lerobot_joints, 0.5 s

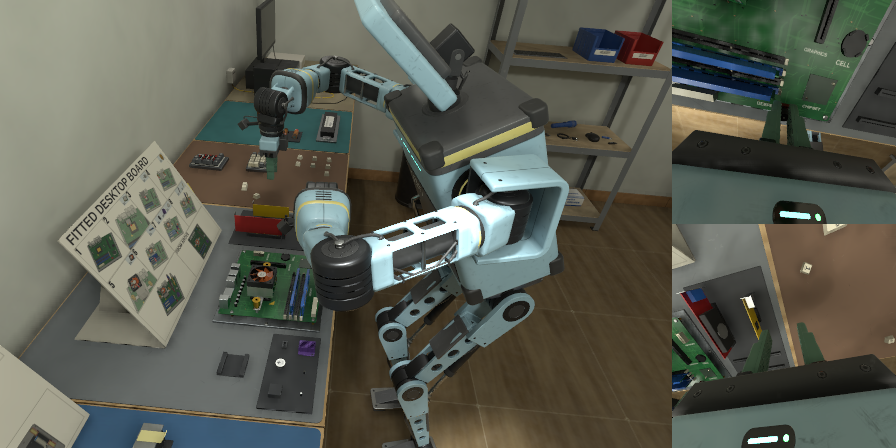R joints 122 55 -96 111 -87 88 -113, 473 -275 131, 0 0 -100, -21 -98 0, 36. L joints 111 25 -100 120 80 -82 -96, 370 60 39, -1 0 -100, -21 -98 0, 10. Torso joints 416. Base. Camera 491 896 764, -15 -81 -57, -99 14 7
{"right_j1.pos": 122.5, "right_j2.pos": 55.5, "right_j3.pos": -96.4, "right_j4.pos": 110.7, "right_j5.pos": -86.6, "right_j6.pos": 88.0, "right_j7.pos": -113.1, "right_grip.pos": 33, "left_j1.pos": 110.7, "left_j2.pos": 24.8, "left_j3.pos": -99.6, "left_j4.pos": 119.7, "left_j5.pos": 80.5, "left_j6.pos": -82.1, "left_j7.pos": -95.9, "left_grip.pos": 9, "t1.pos": 416.2, "forward.pos": 0.0, "left.pos": 0.0, "turn_left.pos": 0.0}

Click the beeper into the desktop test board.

{"right_j1.pos": 122.4, "right_j2.pos": 55.4, "right_j3.pos": -96.4, "right_j4.pos": 110.6, "right_j5.pos": -86.6, "right_j6.pos": 87.9, "right_j7.pos": -113.2, "right_grip.pos": 33, "left_j1.pos": 110.2, "left_j2.pos": 24.8, "left_j3.pos": -100.0, "left_j4.pos": 119.7, "left_j5.pos": 79.7, "left_j6.pos": -81.8, "left_j7.pos": -95.7, "left_grip.pos": 0, "t1.pos": 416.3, "forward.pos": 0.0, "left.pos": 0.0, "turn_left.pos": 0.0}
